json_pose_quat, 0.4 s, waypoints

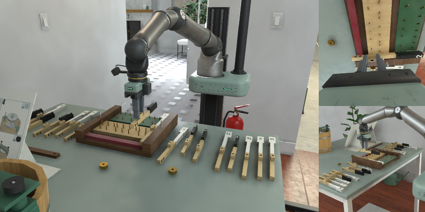R 723 -124 123, 0 0 -100, -100 0 0, 25. Base. Camera 1496 251 464, -88 -34 -34, -36 93 0
{"arm": {"position": [0.723, -0.124, 0.123], "rotation": [0.001, -0.708, 0.706, 0.002], "gripper": 0.025}, "base": [0.000, 0.000, 0.000]}

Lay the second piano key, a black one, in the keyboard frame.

{"arm": {"position": [0.723, -0.124, 0.122], "rotation": [0.001, -0.708, 0.706, 0.003], "gripper": 0.013}, "base": [0.000, 0.016, 0.000]}
